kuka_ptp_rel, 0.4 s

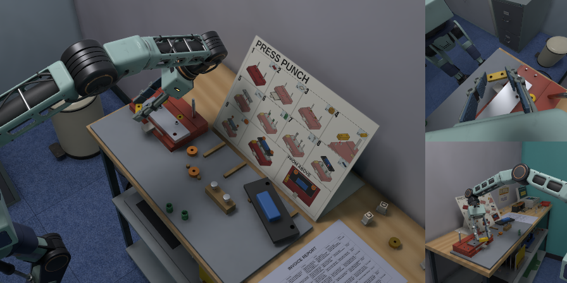R joints 5 65 21 54 6 100 36, 514 135 101, -64 30 -71, 44 90 -1, 51. Torso joints 369. Base. Camera 210 -821 1117, 31 56 -76, 87 -49 0

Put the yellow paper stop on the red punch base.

PTP_REL {A1 4.37, A2 -6.76, A3 -0.04, A4 13.61, A5 12.42, A6 -16.85, A7 13.81}
GRIP(46.5)
